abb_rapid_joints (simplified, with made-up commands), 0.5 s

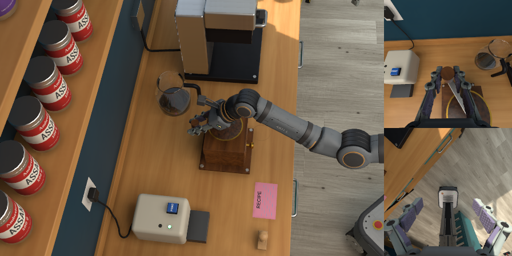R joints 106 -22 6 6 -111 23, 617 17 1283, 0 0 -100, 0 -100 0, 106. L joints 58 42 46 10 -65 -165, 658 697 1146, 51 51 -70, 70 -72 -1, 25. Torso joints 794. Camera 10 1047 2433, 44 -23 -87, -60 -80 -9
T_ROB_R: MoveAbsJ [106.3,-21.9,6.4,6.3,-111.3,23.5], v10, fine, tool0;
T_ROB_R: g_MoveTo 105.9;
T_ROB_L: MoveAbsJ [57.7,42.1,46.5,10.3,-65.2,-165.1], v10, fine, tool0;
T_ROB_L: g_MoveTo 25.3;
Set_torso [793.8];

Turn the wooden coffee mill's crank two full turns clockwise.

T_ROB_R: MoveAbsJ [108.9,-21.7,2.0,7.3,-109.4,23.1], v40, fine, tool0;
T_ROB_L: MoveAbsJ [58.1,29.3,53.5,1.4,-70.7,-161.1], v300, fine, tool0;
T_ROB_L: g_MoveTo 16.2;
